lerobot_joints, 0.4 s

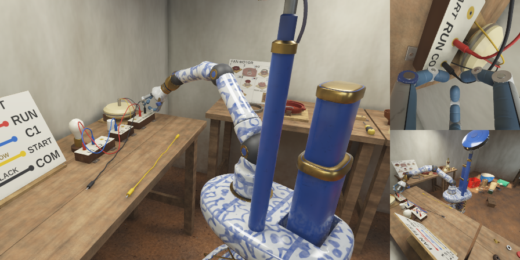R joints 22 46 16 64 31 36 -58, 794 -56 87, 67 32 -67, 62 26 74, 23, tips 0 -19 133, 17 10 133, -17 10 132. Torso joints 358. Base. Camera -370 763 542, 64 -66 -39, -71 -70 3
{"j1.pos": 22.0, "j2.pos": 46.1, "j3.pos": 15.8, "j4.pos": 64.2, "j5.pos": 30.8, "j6.pos": 36.0, "j7.pos": -58.3, "grip.pos": 16, "thumb_x.pos": 0.0, "thumb_y.pos": -19.3, "thumb_z.pos": 132.9, "index_x.pos": 16.8, "index_y.pos": 9.5, "index_z.pos": 132.7, "middle_x.pos": -17.0, "middle_y.pos": 9.7, "middle_z.pos": 132.4, "t1.pos": 358.1, "forward.pos": 0.0, "left.pos": 0.0, "turn_left.pos": 0.0}

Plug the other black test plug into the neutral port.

{"j1.pos": 12.0, "j2.pos": 36.3, "j3.pos": 4.5, "j4.pos": 68.1, "j5.pos": 24.6, "j6.pos": 46.7, "j7.pos": -32.6, "grip.pos": 16, "thumb_x.pos": 0.0, "thumb_y.pos": -19.9, "thumb_z.pos": 132.3, "index_x.pos": 16.7, "index_y.pos": 9.4, "index_z.pos": 132.8, "middle_x.pos": -17.1, "middle_y.pos": 9.9, "middle_z.pos": 132.7, "t1.pos": 358.1, "forward.pos": 0.1, "left.pos": 0.0, "turn_left.pos": 0.0}
